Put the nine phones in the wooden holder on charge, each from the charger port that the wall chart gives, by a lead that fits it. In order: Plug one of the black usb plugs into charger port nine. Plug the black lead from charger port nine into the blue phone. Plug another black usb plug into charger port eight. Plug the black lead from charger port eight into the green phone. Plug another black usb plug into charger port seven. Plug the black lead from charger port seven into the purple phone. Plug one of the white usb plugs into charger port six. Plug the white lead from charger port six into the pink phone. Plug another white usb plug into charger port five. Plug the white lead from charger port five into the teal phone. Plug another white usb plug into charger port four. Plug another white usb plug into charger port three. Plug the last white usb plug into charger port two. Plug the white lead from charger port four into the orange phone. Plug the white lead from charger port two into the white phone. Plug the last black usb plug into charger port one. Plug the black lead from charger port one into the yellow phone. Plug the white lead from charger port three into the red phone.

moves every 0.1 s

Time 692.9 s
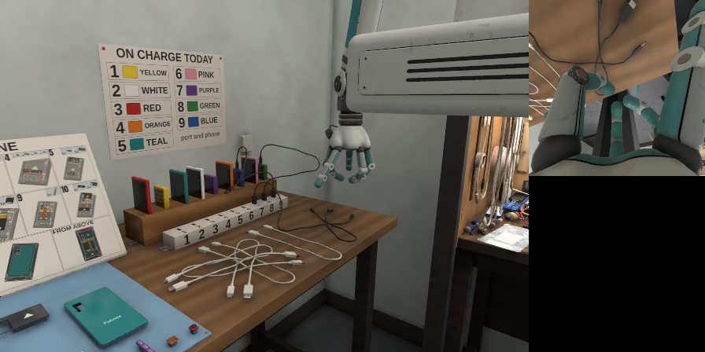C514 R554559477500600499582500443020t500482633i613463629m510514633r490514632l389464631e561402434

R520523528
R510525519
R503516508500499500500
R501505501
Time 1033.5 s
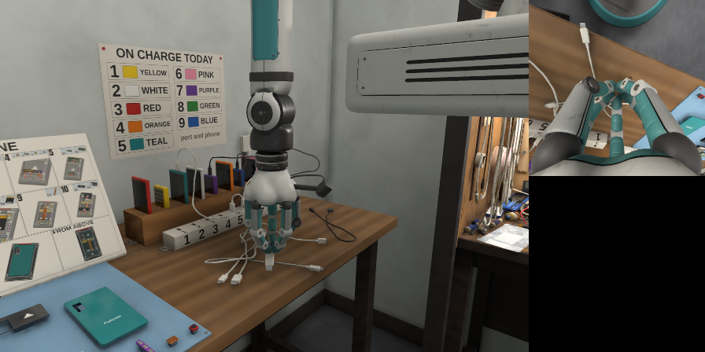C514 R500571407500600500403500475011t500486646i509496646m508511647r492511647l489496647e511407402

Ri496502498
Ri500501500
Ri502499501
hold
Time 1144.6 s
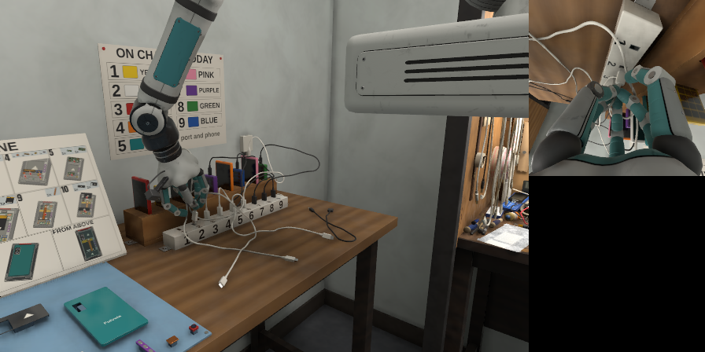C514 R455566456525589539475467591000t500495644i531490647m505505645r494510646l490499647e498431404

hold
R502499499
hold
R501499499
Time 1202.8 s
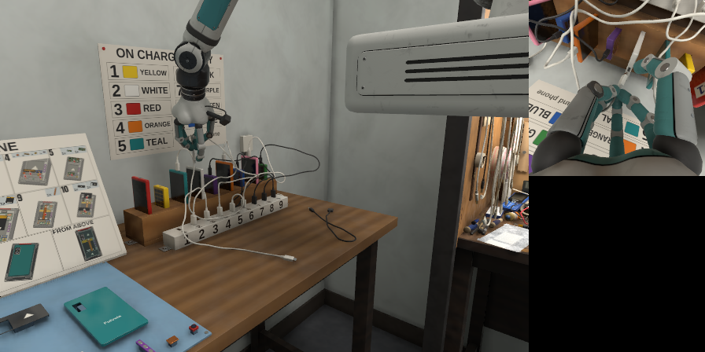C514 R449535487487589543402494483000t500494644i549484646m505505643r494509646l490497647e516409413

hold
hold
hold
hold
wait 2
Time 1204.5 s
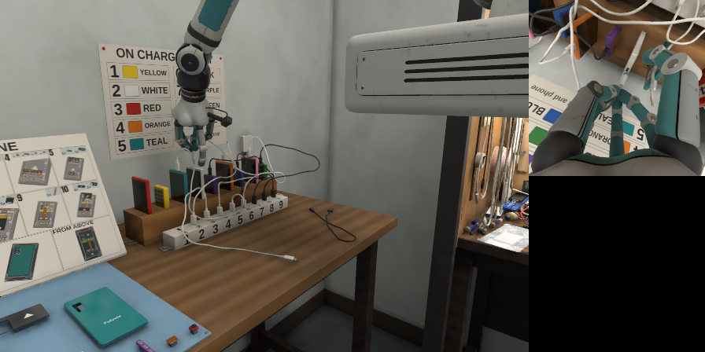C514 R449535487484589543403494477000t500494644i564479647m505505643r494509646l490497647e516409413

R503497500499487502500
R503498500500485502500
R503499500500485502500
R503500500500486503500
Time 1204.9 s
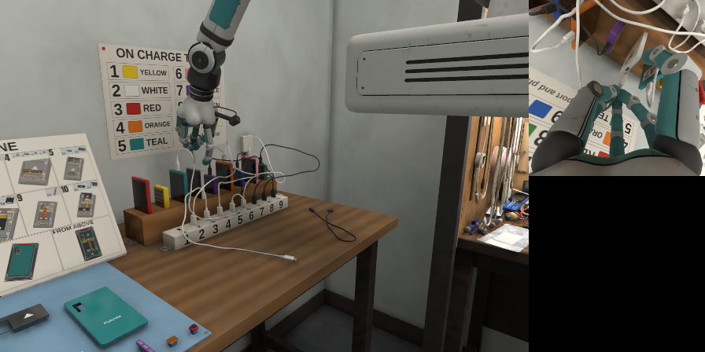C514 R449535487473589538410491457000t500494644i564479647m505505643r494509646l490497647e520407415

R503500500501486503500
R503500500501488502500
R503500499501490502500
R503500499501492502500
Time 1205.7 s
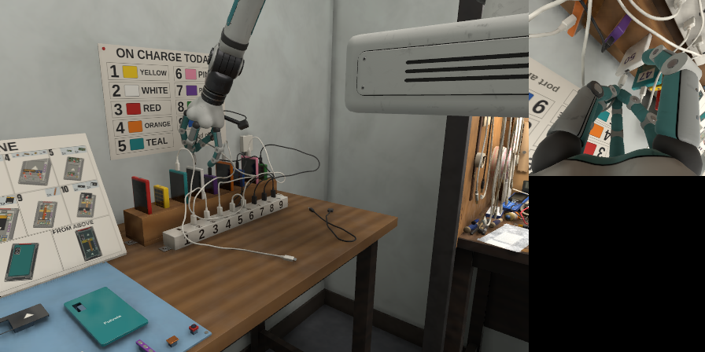C514 R450536487459585532425489435000t500495644i564479647m505505643r494509646l490497647e524406418

R502499500501495501500
hold
hold
R501500499500499500500
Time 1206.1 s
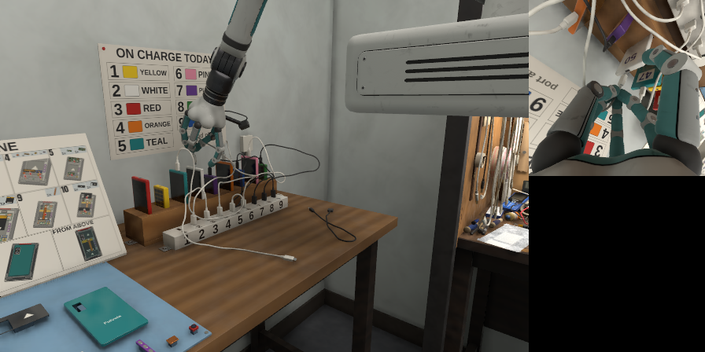C514 R450535487458585532427489433000t500495644i564479647m505505643r494509646l490497647e524406418

hold
hold
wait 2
R501500499
R501501499
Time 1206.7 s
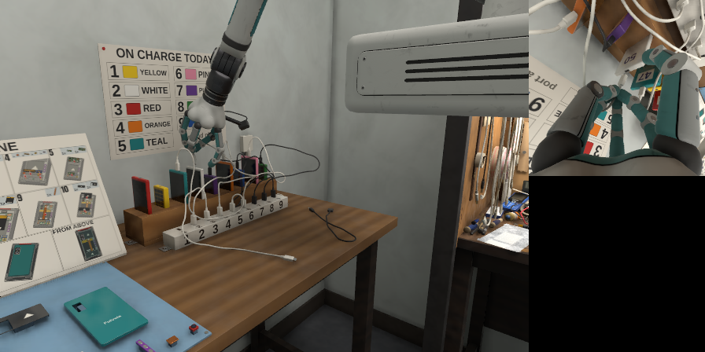C514 R450536487458585531427489432000t500495644i564479647m505505643r494509646l490497647e524406418

R501502500
R501502500
hold
R501501499
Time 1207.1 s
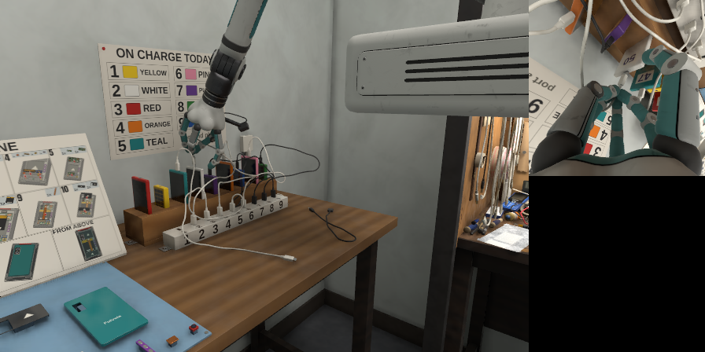C514 R450537487458585531427489432000t500495644i564479647m505505643r494509646l490497647e524407419

R502502500
R502503500
R503504499
R503505499
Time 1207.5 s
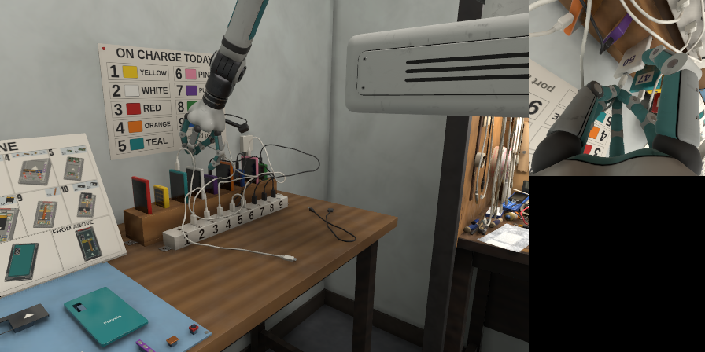C514 R450538487457585531427489432000t500495644i564479647m505505643r494510646l490497647e523407419

R503505499
R502506499
R502508498
R503508497
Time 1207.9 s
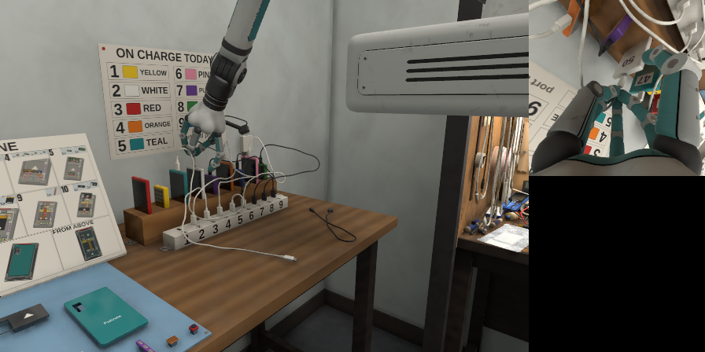C514 R450539486457585532427489432000t500495644i564479647m504506643r494510646l490498647e523408419

R505509498
R505510499
R504510500
R501509499r507488492l514503492
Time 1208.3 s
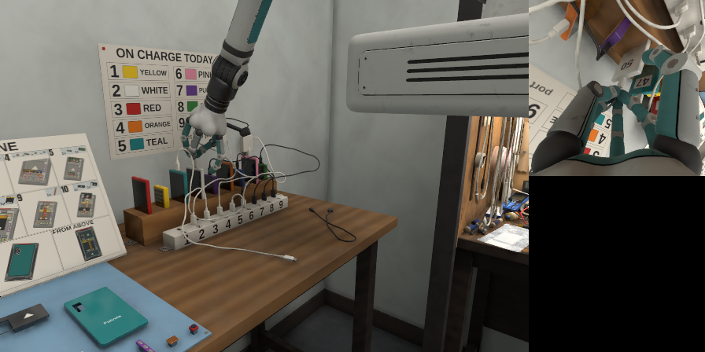C514 R451540486457585532427489432000t500495643i564479647m504506643r495509646l490499646e523408420

hold
R501508499
R502503499
R502498499
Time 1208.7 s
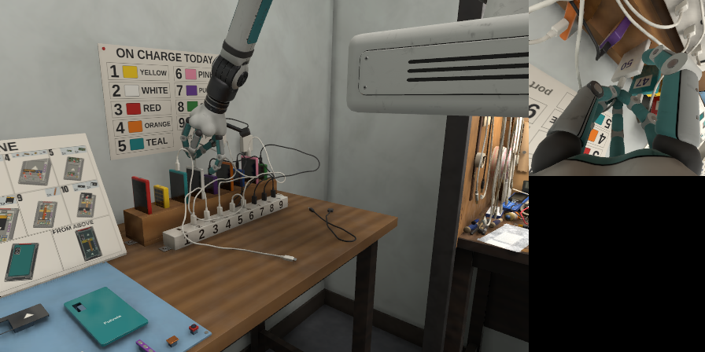C514 R451540486457584532427488432000t500495643i564479647m505506642r495509646l490499646e523408420

R501497500
R501497500
hold
hold
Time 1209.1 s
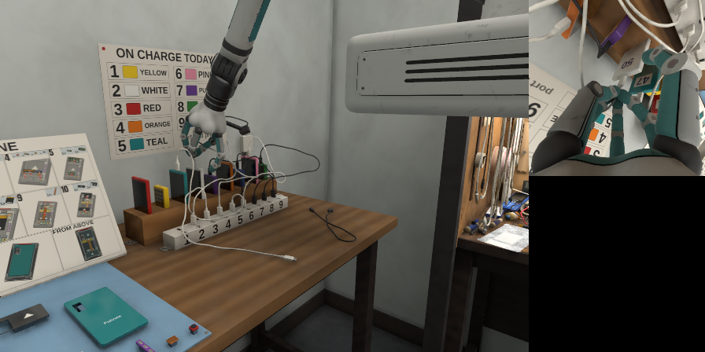C514 R451539486458585531427489432000t500495643i564479647m505505642r495509646l490499647e523408419

R502499499
hold
hold
Rt500499498m499501500r496504500l496496500
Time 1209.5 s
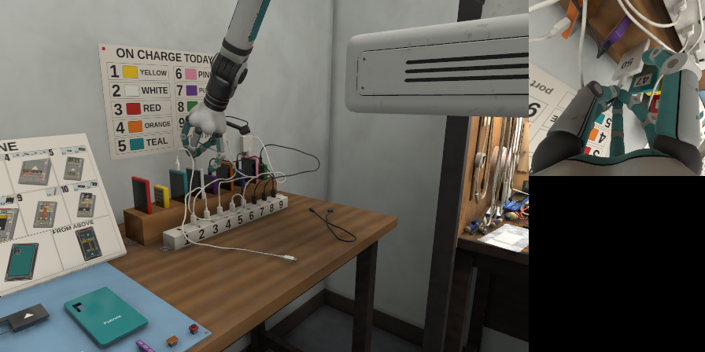C514 R451539486458585531427489432000t500495643i564479647m505505642r495509646l490499647e523407419

Rt500491499m503506500r495505500l494496501
hold
Rt500490500r495506501l494497500
Rt500486502m504506501r496505501l494498500
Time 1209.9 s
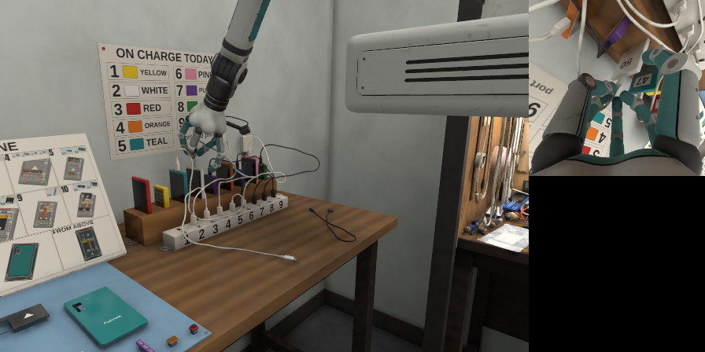C514 R451539486458585531427489432015t500485642i564479647m508511642r490515646l485495647e523407419

Rt500485503m505507502l494498500
Rt500483504m505507502
Rt500486502m506508502
Rt500491501m506508502
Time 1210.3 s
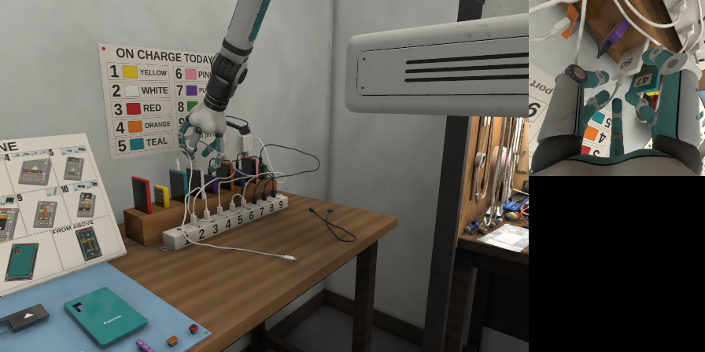C514 R451539486458585531427489432037t500466646i564479647m513519644r487518646l481493647e523407419

Rm506508502
Rm506508502l498500500
hold
hold
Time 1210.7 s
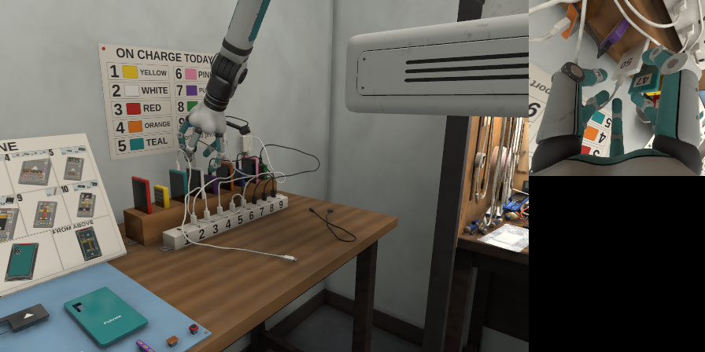C514 R451539486458585531427489432045t500464646i564479647m519527646r487518646l480493646e523407419

hold
R508495495
R516490491
R521483487
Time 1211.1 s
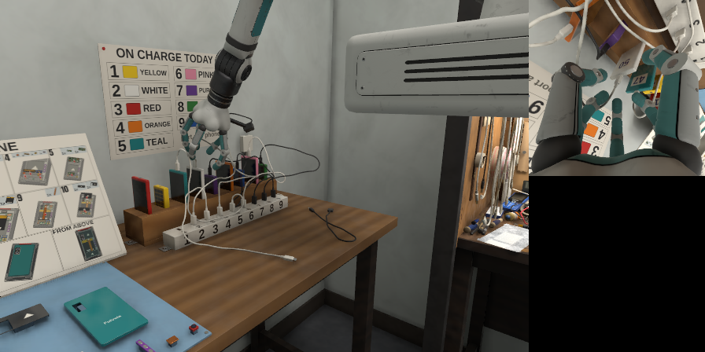C514 R455536484458585531427489432046t500464646i564479647m520527647r487518646l479493646e525404418

R523479485
R525477482499501500500
R525477481499501499500
R522480483499501499500
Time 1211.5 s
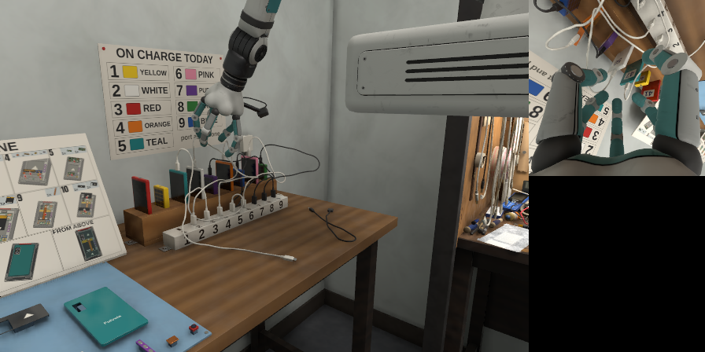C514 R464526476458585531427489433046t500464646i564479647m520528647r487518646l479493646e533394411

R518485486498501499500
R511493491
hold
R501500500
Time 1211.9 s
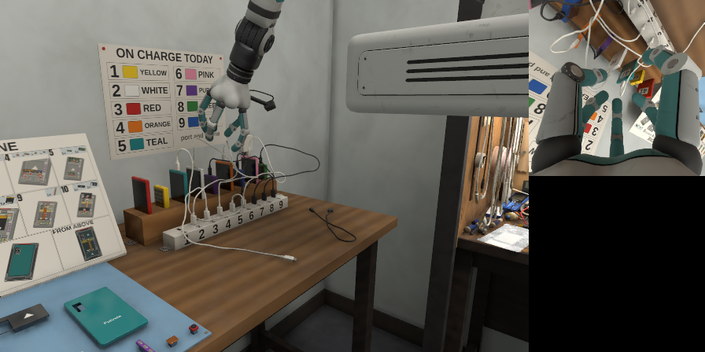C514 R467523473459586530426488434046t500464646i564479647m520528647r487518646l479493646e536389408

hold
hold
R513498494495508501500t500494498i523492497m505507498r502497491l470490507
R525497488490516503500t500498494i549484482m503504494r502497486l411471485
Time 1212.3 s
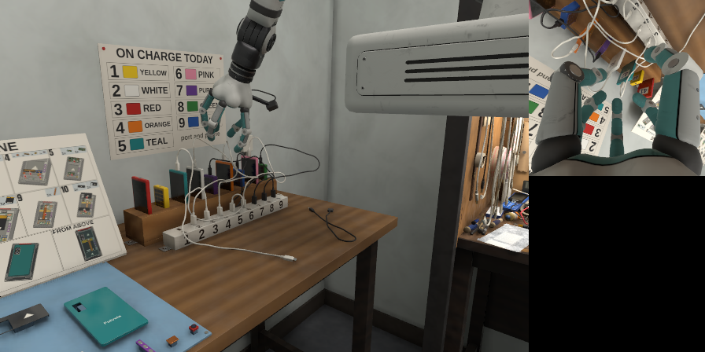C514 R470523472461587529421484441047t500461645i574476647m522530646r489516642l466489651e537389407

R532496484487520504500t500502491m500500490l412471481
R534496483486522504500t500508488m496495488
R535498484485524503500t500510491m495492491
R535499486485524502500t500509495m494492495
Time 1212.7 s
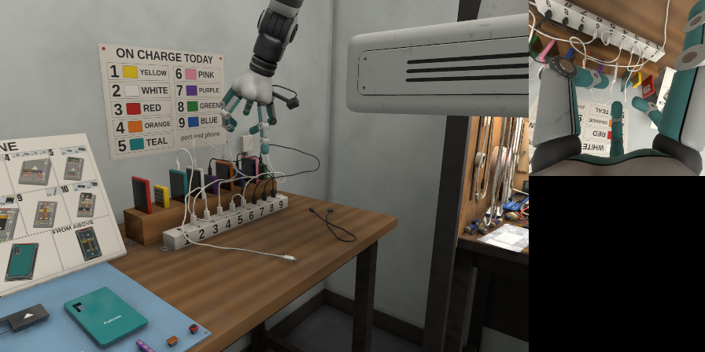C514 R484522464464590523408470474037t500470633i612464630m518525633r490515632l389464630e544383403

R536502489486525501500t500506499m494491499
R537504492486526501500t500506500m493491500
R537507497487528500500t500506500m497496500
R537509500487529500500t500506500m497496499
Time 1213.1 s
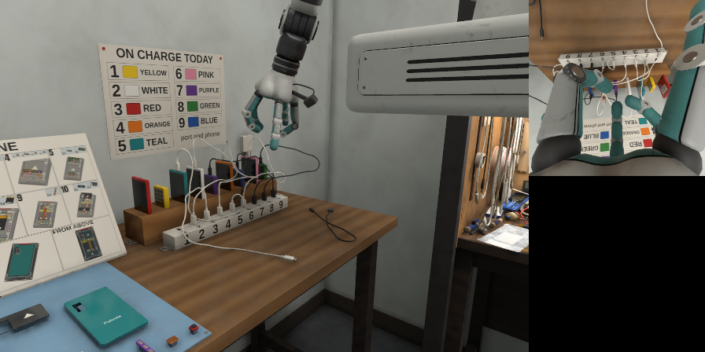C514 R500524462471594518407468518025t500477633i613463629m512517633r489515632l387463629e549381402

R537510502487529499500t500505500
R536510503488529498500t500501499r501499499
R536511503489530498500t500504497i497501503m497496497r503496497l502501502
R536511503489531498500t500501500i501500500m499500500r500499500l500500499
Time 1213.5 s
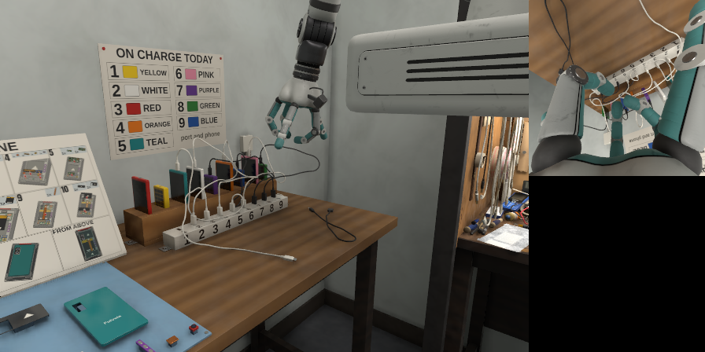C514 R515529463479597512425476561019t500481631i612464630m510514631r491513631l388464630e553382406

R536510504490531497500t500504499i498501502m498498499r501498499l501501501
R536510504491530496500t500505497i495502504m497496497r502497497l505502504
R536511503491531496500t500499501i500500499m501500501r499501501l499500499
R535511504492531495500t500498502m502502502r498502502
